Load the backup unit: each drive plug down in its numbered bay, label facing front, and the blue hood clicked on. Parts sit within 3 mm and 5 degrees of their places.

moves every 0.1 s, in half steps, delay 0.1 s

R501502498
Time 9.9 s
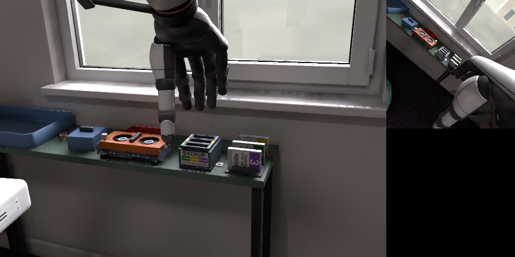C520 R493554413501600500522500597136t521485675i530648677m506649678r482650673l460647646e399479418

hold
R503502497i501500500m501500500r500485502l500497502
Ri503500500m502500500r501441491l502469509
Ri503500500m503500500r502417458l509424494
Rr503431425l510415454
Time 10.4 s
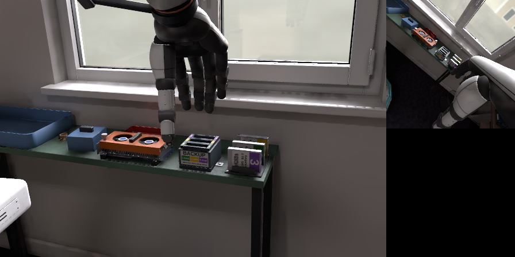C520 R493554413501600499522500597136t521485675i532648677m507649678r483606670l462625654e399479418

Rr502470435l506447436
Rr501494467l501487452
Rr501500492l500501479
Rr501500497
Rl501500497 B500496500
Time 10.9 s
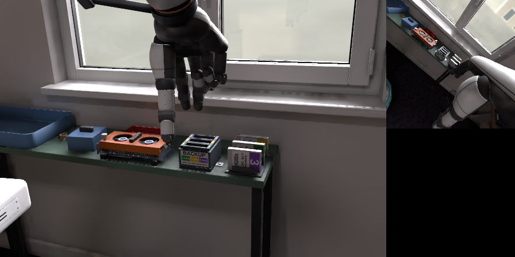C520 R493554413501600499522500597136t521484675i533648677m509649678r486557596l469555588e399479418

Rl501501498 B501486500
B501473500
R507506496i501500500 B502460500
B502450500
B503442500
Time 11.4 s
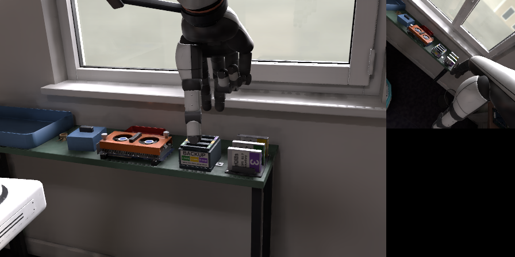C520 R506554410501600499522500597136t521484675i534648677m509649678r486557594l470556585e410479416

B503439500
B503438500
B503442500
B503448500
B502456500
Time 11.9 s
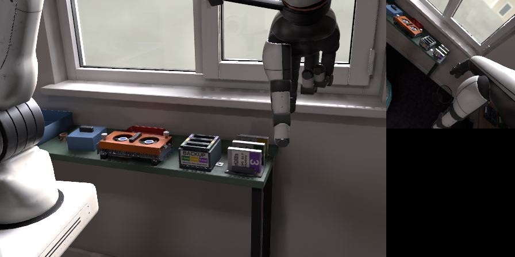C520 R539554404501600499523501597136t521484675i534648677m509649678r486557594l470556585e441479410

B502464502
B500479500
hold
hold
hold
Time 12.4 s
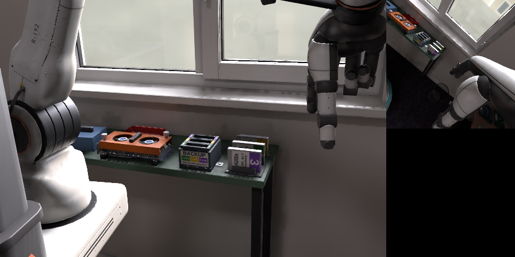C520 R551554402501600500522500597136t521484675i534648677m509649678r486557594l470556585e455478407

hold
hold
hold
hold
R501506520503502505500t500504501i500493501m500496500
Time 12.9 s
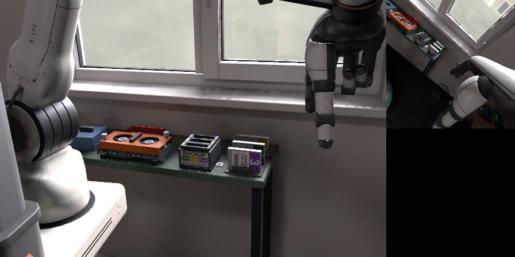C520 R551554402501600499522500597136t521484675i534648677m509649678r486557594l470556585e454478407

R503512549505502511500t500509501i500488501m500491500
R508518578506502517500t500511501i500486500m500488500
R509520594509504521500t500513500i500489500m500488500
R511522602511504522500t500512500i500488500m500488500
R509522603511504522500t500512500i500487500m500488500
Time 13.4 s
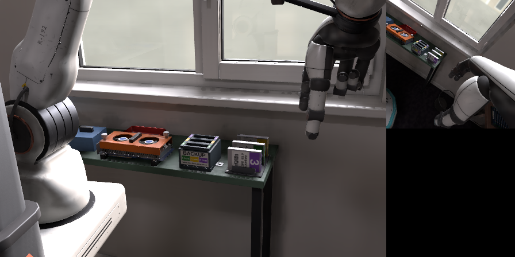C520 R553558421486599505525499597112t522499677i534631678m509635678r486557594l470556585e459480410

R509524603511504522500t500513500i500488500m500488500
R510526604511506522500t500512500i500488500m500488500
R511526602511506522500t500511500i500488500m500488500
R509524603511506522500t500510500i500488500m500488500
R509526603513506520500t500510500i500488500m500488500
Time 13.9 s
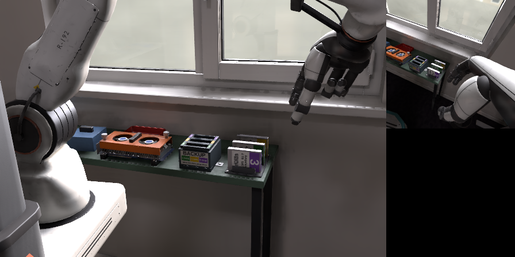C520 R555564451464592514530497595073t522518677i534610678m509615678r486557594l470556585e470485415

R510526604513504520500t500510500i500488500m500488500
R512526604511506522500t500509500i500488500m500488500
R510526604511506522500t500510500i500488500m500488500
R510528604513506522500t500510500i500494500m500488500
R510528604513506522500t500510500i500496500m500495500
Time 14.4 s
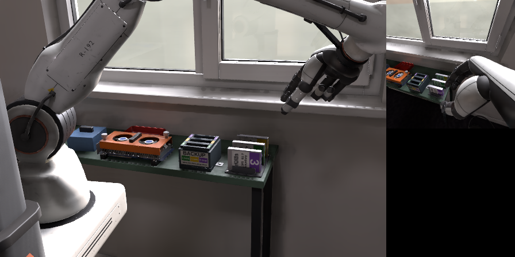C520 R557570480446580524534495594039t522533677i534591678m509595678r486557594l470556585e483494423

R510528604511508522500t500506500
R507528603511508520500t500506498i499495498m500496498r500500499l500500498
R507528603511506520500t500501500i500499500m500497500r499500500l500500499
R508526597511506520500t500502500i500499500m500499500
R506522581510506516500t501513497i499495499m500496498r500501498l500500498
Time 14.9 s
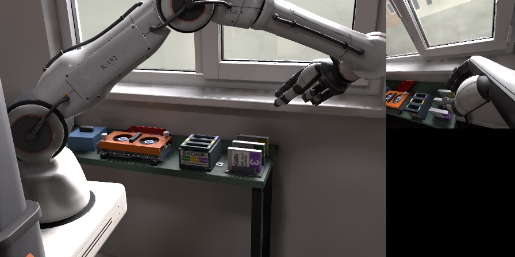C520 R559577510431564532539495592025t522542676i534587678m509589677r486557593l470556584e495508434

R502516555509506512500t500501500i500501500m501500500r500500501l501500501
R498508527t500503500i500499500m500498500r501500500l501500500
Rt500508498i500497499m500495499r500500497l501500498
Rt499498501i500502501m500501501r500500501l500500501
R499500496i500504501l500500501
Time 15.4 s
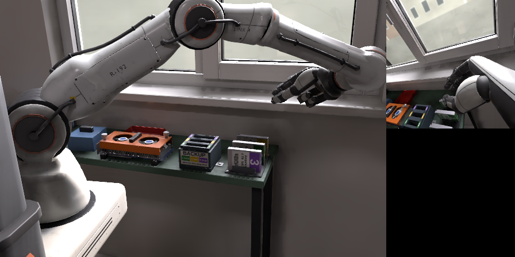C520 R560579521426557537541495591010t522552674i533583677m509584676r486557591l470556583e499517440

hold
Rt500497501
R497508497e508528515
R497522497e508542515
R497536497e508556515
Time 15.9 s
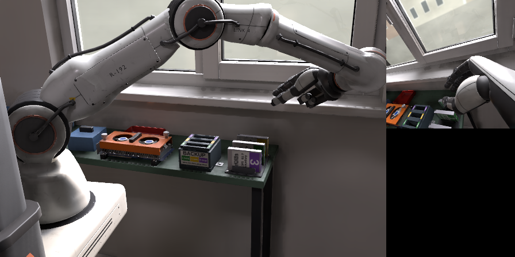C520 R560580521427557537542494591023t521544677i533589678m509588678r486557594l470556584e499517440

R495546497e509564514
R495548497e509564514
R495546497e509562514
R498540499e508560515
R498536499e508558515
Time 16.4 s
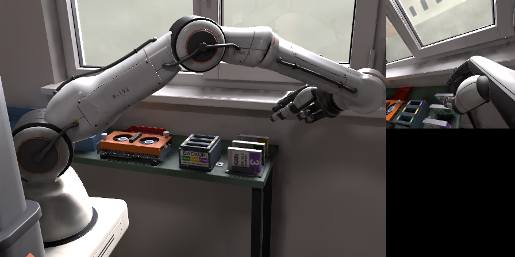C520 R560592521427557537542494591023t521544677i533589678m509588678r486557594l470556584e499528440

R495536497e508556515
R495536497e507556513
R497536497e507558513
R498534499e507558513
R497538497e507558513
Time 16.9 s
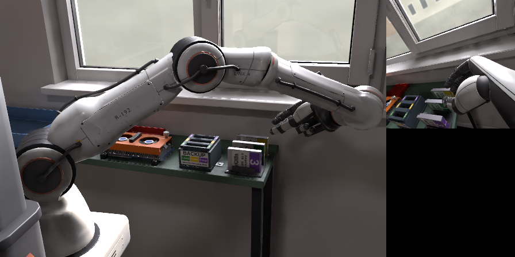C520 R560602521427557537542494591023t521544677i533589678m509588678r486557594l470556584e499538440

R497536497e507556513
R497526497e505552513
R496512499e505540513
R496502499e505528513
hold
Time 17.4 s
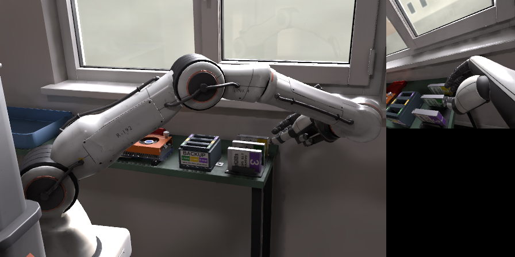C520 R560609521427557537542494591023t521544677i533589678m509588678r486557594l470556584e499547440

hold
R490514502
R483528506
R474538512502500501500
R470538513t500502500i500499500m500499500
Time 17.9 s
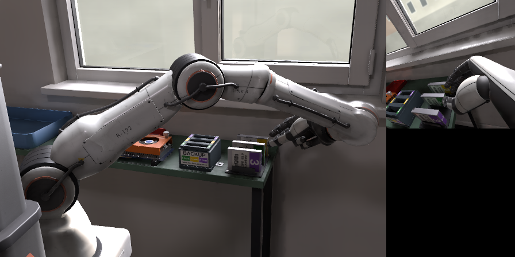C520 R558613522427557537542494591023t521544677i533589678m509588678r486557594l470556584e499547440

R468530514i500498500
R470522511t500503500i500497500m500497500
R474518510t501505499i500498499m500498499r500500499
R479516507t500501500i500499500m500498500
R486510503
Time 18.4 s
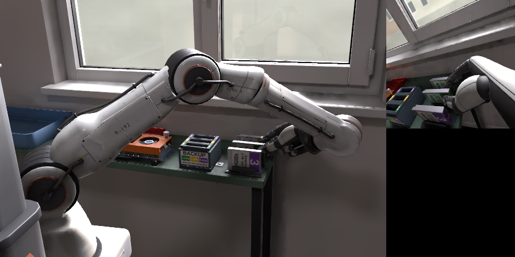C520 R551620526426556538542494591016t522549676i533586678m509586678r486557594l470556584e497544442

hold
hold
Rt500503500i500497500m500497500
Rt500505500i500494500m500494500
Rt500505500
Rt500502499i500499499m500499499
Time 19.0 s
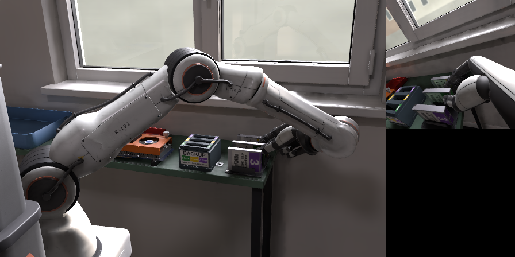C520 R550621527427556538542494591012t521549677i534583679m509583679r486557593l470556584e496544443

Rt501512496i499495498m499495497r500500498l500500499
Rt502522492i498491496m499491495r500500496l501500496
R496496499500500498500t503528490i498486495m499487494r500500496
R496476499499500494500m499487494r500500496l501501496
R496452499495500489500r500500496l501501496
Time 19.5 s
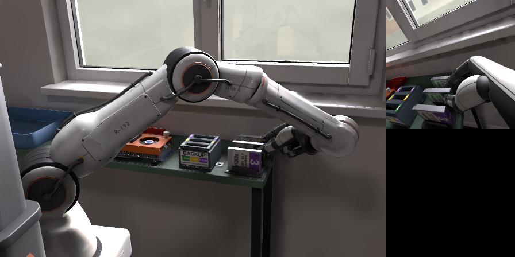C520 R550620527427557538542494591009t521552676i534582678m509582678r486557589l470556581e496543443

R496426499494500481500r500501496
R494408499490500476500r500501496l500501497
R487404499489500472500r499501496l500501497
R477412497489500470500
R460430497488500468500r499501497l500501497
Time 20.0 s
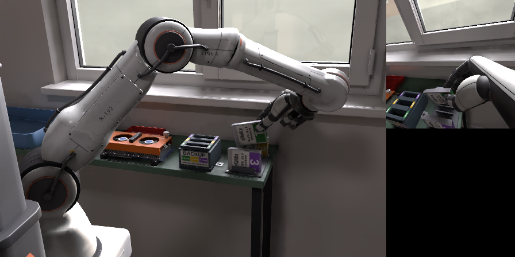C520 R549599527441574533541492591009t521552676i534582678m509582678r486558583l470558575e484528441

R446446496486500468500
R437462494486498468500
R433470495488498466500i497487495r500502498l500501499
R433472495488498466500
R431474495486498468500
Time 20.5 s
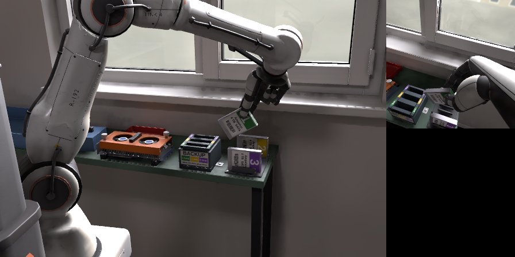C520 R535589526468592524538490592009t521552676i534582678m509582678r486559580l469559573e457509436

R432478497486500468500r500502499
R433484501486500466500
R435490503486498466500
R436496507486498468500
R436500509486500468500
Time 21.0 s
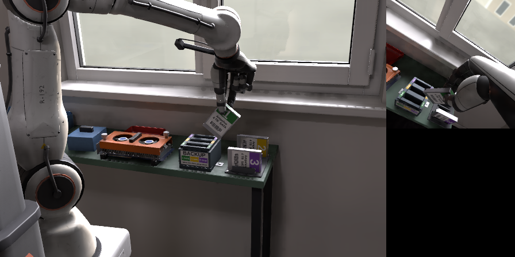C520 R519585525498599511535490593009t521552676i534582678m509582678r486561579l469560572e430502426

R439504510486500468500
R441506510486498468500
R443506511489498470500
R449504510490500474500
R457506508491500478500
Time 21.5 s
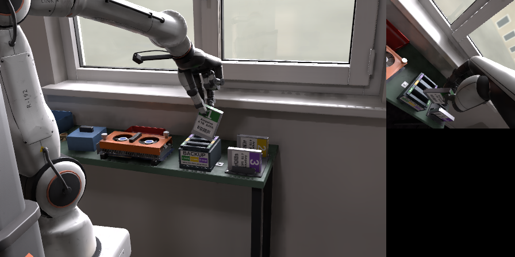C520 R505586528528596500533491594009t521552676i534582678m509582678r486561579l469560572e417502414

R461506507493498477500
R463508507493498477500
R462514505491500478500
R466516506491500478500
R474514504494500481500
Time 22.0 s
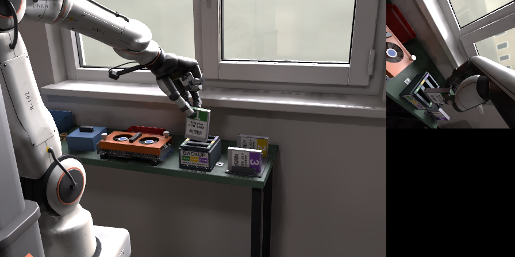C520 R496589530548587492530492595009t521552676i534582678m509582678r486561579l469560572e417503408

R482514502494500485500
R490508500496500491500
R496504499
hold
hold
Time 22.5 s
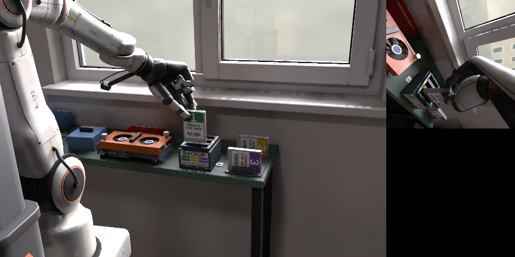C520 R493591531556582489530492595009t521552676i534582678m509582678r486561579l469560572e419503408

hold
hold
R497498497
R497498495
hold
hold
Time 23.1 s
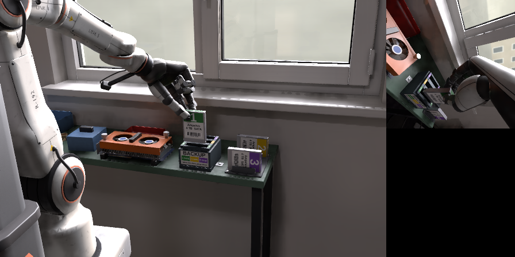C520 R493591531556582489530492595009t521552676i534582678m509582678r486561579l469560572e419503408

hold
R502504500498502499500
R504510501496504499500
R504512501
R500512498
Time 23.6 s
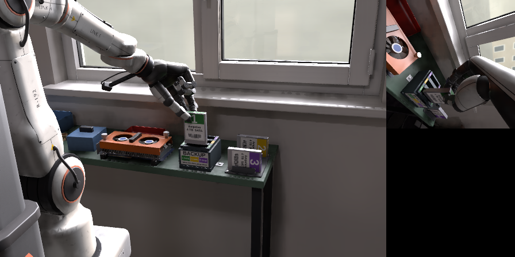C520 R494592531556582487531494595009t521552676i534582678m509582678r486561579l469560572e420503410

R497516497
R497524497
R500530498
R500536498
R499540496
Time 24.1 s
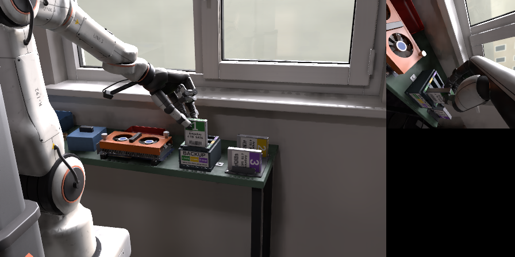C520 R494599531556582487531494595009t521551676i534582678m509582678r486561579l469560572e421502413

R497542497
R499540496
R499536496
R497520497
R497506497
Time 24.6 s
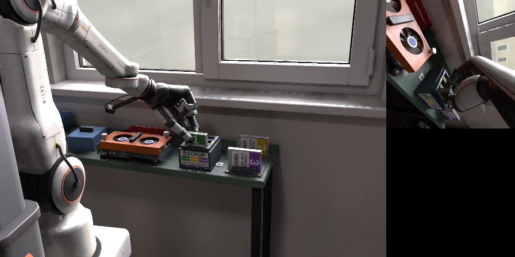C520 R494609531556582487531494595009t522552676i534582678m509582678r486561579l469560572e422502419

hold
hold
R499498496t501514496i499493498m500494498
R499496496t500499500i500499500m500499500
R499494496i500501500m500501500
R500492498500500502500t500499500i500501500m500501500
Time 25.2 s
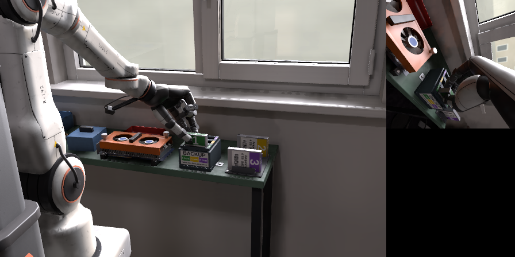C520 R494609531556582487531494595012t522550677i534583678m509583679r486561579l469560572e422502419

R503480497502500508500t500499499i500502499m500502499
R507468496506500515500t500498499i500502499m500502499
R511462495506500519500t500494500i499505500m500505500r500498505l501497503
R516466496506500519500t500495500m500504500l500498504
R518466498506500519500i500502500r500497510l501497508
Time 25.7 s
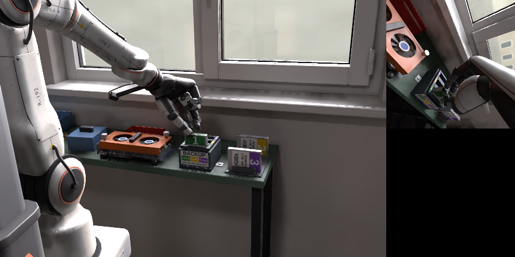C520 R495603531546588490532494595021t522546676i534588678m509588678r486560582l469558574e421502415

R521476495507500521500r500499506l500500505
R530488495507500521500r500500505l501500503
R540496495507500521500r500500503l501500502
R544498496506500519500l500500502
R548500495507500521500r500500503l500500502
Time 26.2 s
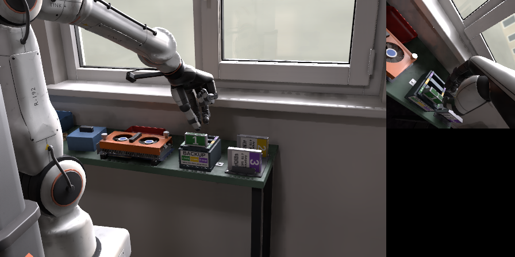C520 R503599531529596495533495594023t522544676i534588678m509589678r486558591l470556581e420502417

R554504494509500522500r500499502l500500502
R562508494510500524500r500499502
R572510494511500528500
R583512493512500532500l501499501
R588512492512500534500
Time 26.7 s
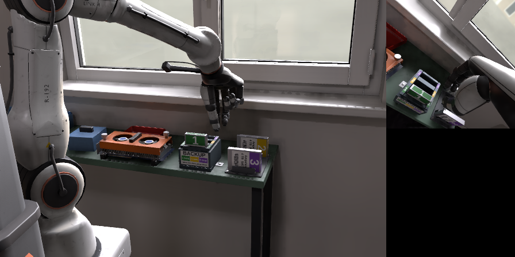C520 R519600531505600503534496594023t522544676i534588678m509589678r486557594l469556583e431502428

R589514494512500534500
R587514494512500534500
R587516494512500534500
R585514493512502532500
R581516494512502532500
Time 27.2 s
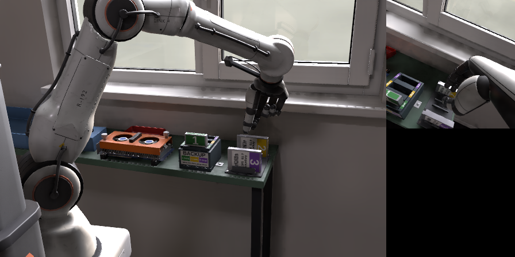C520 R542603531472595513534497594023t522544676i534588678m509589678r486557594l470555584e461512441

R577516497512500532500
R571518498511500530500
R556524503511502528500
R536538514511502530500
R518548525509500531500
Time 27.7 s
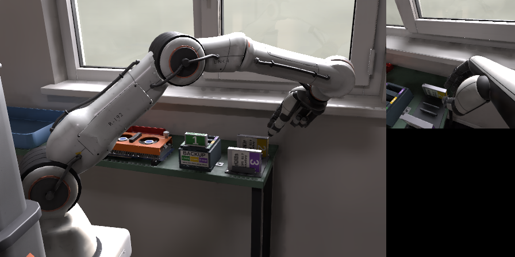C520 R560607532446581522534498594023t522544676i534588678m509589678r486557594l470555584e489536446

R502544526508500525500
R492530520506502515500
R492512508
hold
R495500497
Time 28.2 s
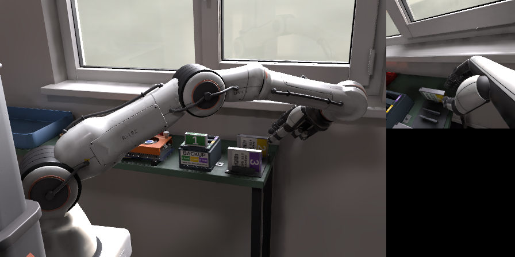C520 R561614537433570525535499594023t522544676i534588678m509589678r486557594l470555584e499553450

hold
hold
hold
R494500499
hold
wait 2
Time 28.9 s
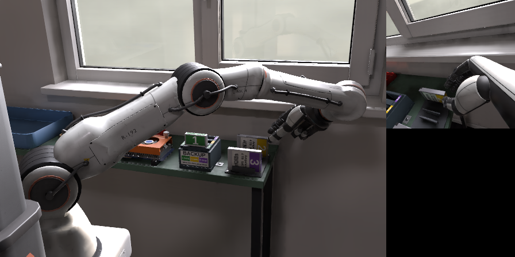C520 R561614537434570525535499594023t522544676i534588678m509589678r486557594l470555584e499553450

R488506501
R479514505
R473518506
R473516506500498498500t500501500i500499500m500498500
R475514508i499500500m500499500
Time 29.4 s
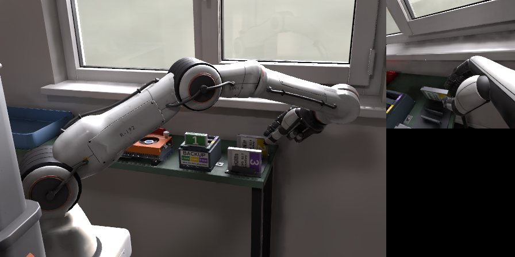C520 R557617539434570525535499594023t522544676i534588678m509589678r486557594l470555584e497550450

R477514507498500499500t501510498i499496499m500495498r500501497l500500498
R486508501t500499500i500501500m501500500r499500500l500500501
R493502497t500507498i500497499m500496499r500500498l500500499
Rt501514495i499493498m499493497r500500496l501501497
Ri499492498m499492497
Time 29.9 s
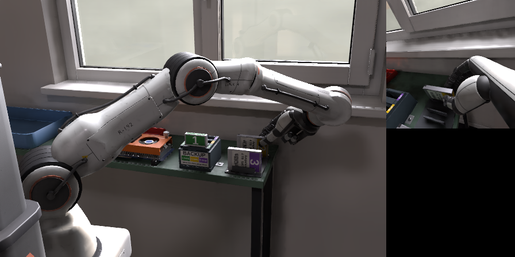C520 R554620540434571524535500594014t522550675i533586677m509585677r486557592l470555583e495547451

Rt502519494i499491497m499490496r500500496l501501496
R495488497500500498500t502518494r500500496l501501497
R495466497499500494500i499491497r500501496l501501497
R492440494497500486500t502519494i498490497m500489496r500501496l500501497
R489416486493500479500r500501496l500501497
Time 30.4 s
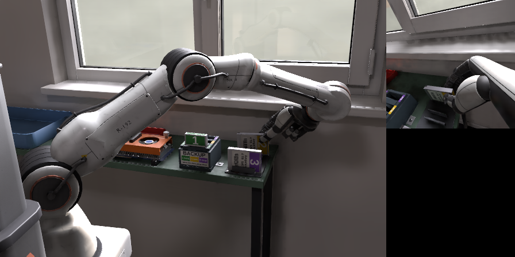C520 R554615540436573524535499594010t522553674i533584677m508583676r486558585l470557577e494545451

R484406483490500474500i498489497r499501496l500501497
R481408490489500470500t501520493i499488497m499489496r499501497l500501497
R470424493486498468500
R453442490486498468500r500502498
R436456488486500468500
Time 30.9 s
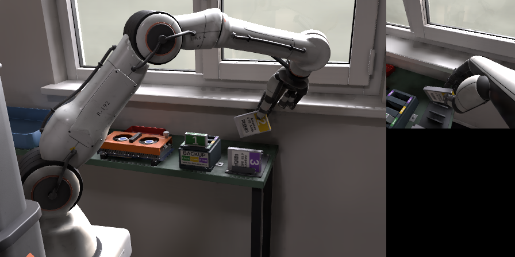C520 R550594537459590516535499594009t522552675i534583678m508583677r486559581l469559573e478525447

R429468486486500466500
R427474486486498466500
R427476484486498466500
R427478488486498466500
R429482494486498468500
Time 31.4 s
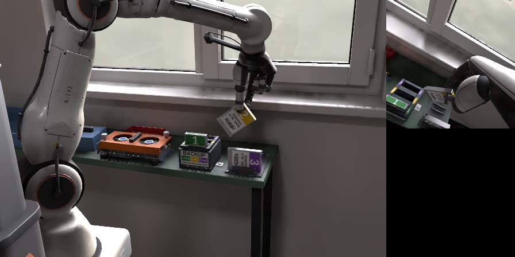C520 R532587533490599505535499594009t522552675i534583678m508583677r486560580l469559573e449507438

R430490500486500468500
R435496503486500468500
R436500507486498466500
R439504510486498466500
R440506514486500468500
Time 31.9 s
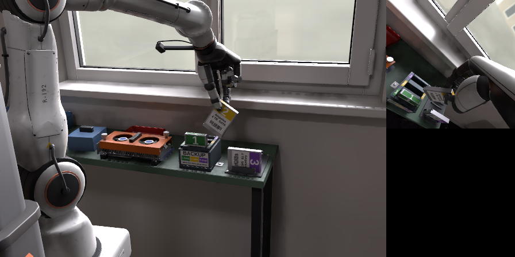C520 R517585533521597492535500594009t522552675i534583678m508583677r486560580l469559573e428502426

R444508515487500470500
R448508514487500472500
R447508512489500472500
R447510512489500470500
R452516513486498468500
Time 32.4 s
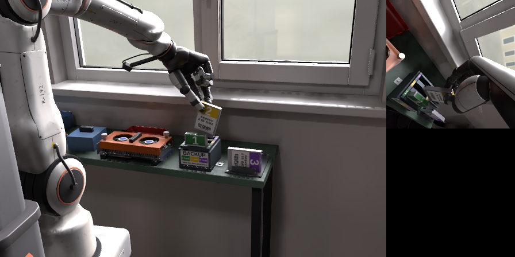C520 R503587537547586482536500593009t522552675i534583678m508583677r486560580l469559573e423502421

R456520514486500468500
R465522510490500474500
R479518505494500481500
R490510500496500491500
hold
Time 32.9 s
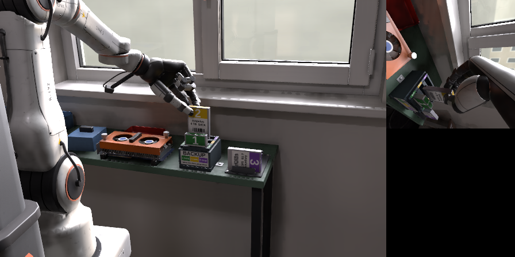C520 R495591540566571475536499593009t522552675i534583678m508583678r486560580l469559573e424502425

hold
hold
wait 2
R499500496
R501500496
hold
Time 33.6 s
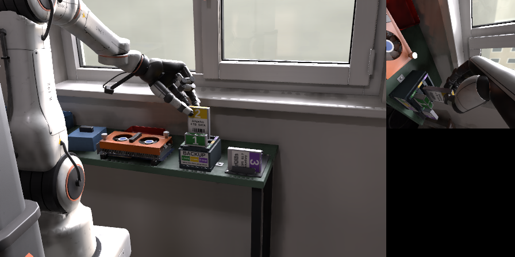C520 R495591540566571475536500593009t522552675i534583678m508583678r486560580l469559573e424502426

hold
R498498499500500498500i498488495m500489494r499501499
R498498499500498498500
R498504499502494500500
R497510497504492499500
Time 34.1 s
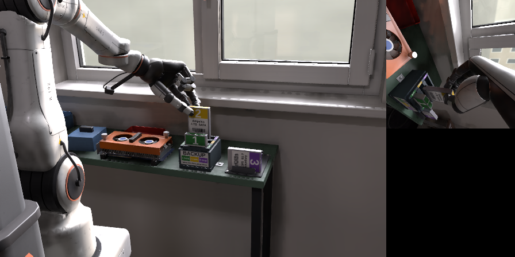C520 R496591540566570475535500594009t522552675i534583677m509583677r486561579l469559572e424502426

R497512497504494499500
R499514496
R499518496
R497524497
R498532499
